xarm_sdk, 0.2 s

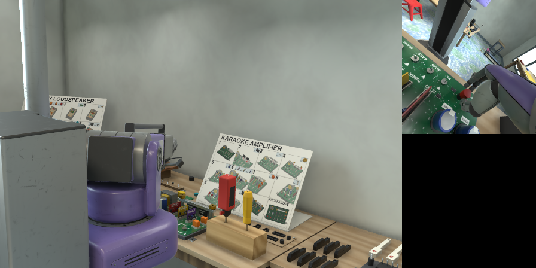R 483 414 56, 1 0 -100, -100 -4 -1, 27, tips 15 27 122, 24 69 123, 6 68 123, -9 31 78, -18 33 70. Base. Camera -525 -779 646, 72 67 -21, 68 -73 3
arm.set_servo_cartesian([483.0, 414.1, 55.9, -179.4, 0.2, -87.6])
arm.set_gripper_position(244)
arm.move_thumb(15.0, 26.7, 121.9)
arm.move_index(24.0, 68.6, 122.9)
arm.move_middle(6.3, 68.2, 123.4)
arm.move_ring(-8.7, 31.2, 78.1)
arm.move_little(-18.4, 32.6, 69.9)
base.move(0.0, 0.0, 0.0)

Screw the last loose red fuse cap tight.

arm.set_servo_cartesian([483.0, 414.0, 56.1, -179.8, -0.1, -84.8])
arm.set_gripper_position(246)
arm.move_thumb(14.9, 26.5, 122.5)
arm.move_ring(-8.7, 31.7, 77.8)
arm.move_little(-17.6, 32.3, 69.5)
base.move(0.0, -0.1, 0.0)
